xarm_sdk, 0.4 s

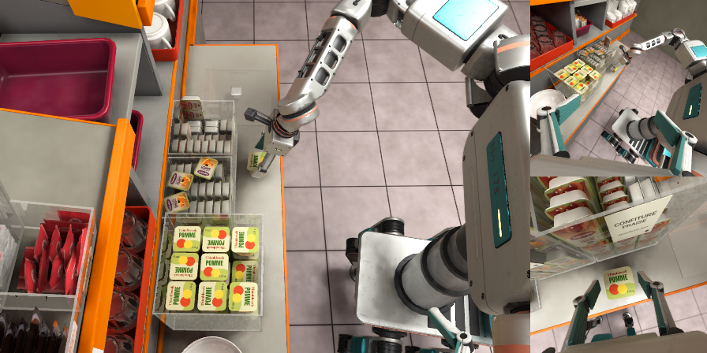R 592 -185 69, 34 3 -94, 8 -100 0, 80. L 340 298 491, 27 -69 -67, -85 -50 18, 144. Camera 489 395 1107, 7 -45 -89, -99 -16 1
right.set_servo_cartesian([592.4, -185.0, 68.8, 179.9, -20.1, 4.7])
right.set_gripper_position(473)
left.set_servo_cartesian([339.9, 297.7, 490.6, 165.2, -45.9, -48.5])
left.set_gripper_position(850)

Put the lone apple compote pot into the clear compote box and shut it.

right.set_servo_cartesian([592.0, -185.3, 69.0, 179.9, -20.1, 4.7])
right.set_gripper_position(343)
